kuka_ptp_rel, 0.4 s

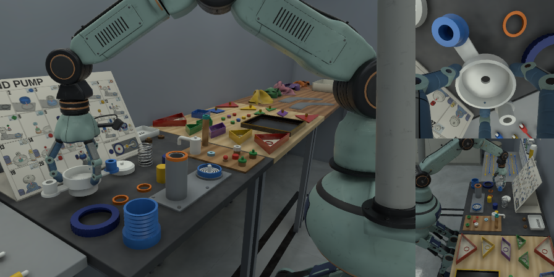R joints -30 46 71 -6 55 -83, 511 313 65, 0 0 -100, -45 90 0, 75, tips 0 -44 146, 40 24 146, -40 23 146. Torso joints 213. Base. Camera -79 701 376, 50 -81 -31, -84 -54 4

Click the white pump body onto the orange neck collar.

PTP_REL {A1 -0.08, A2 -15.37, A3 17.61, A4 -0.35, A5 -2.23, A6 -0.68}
GRIP(60.6)
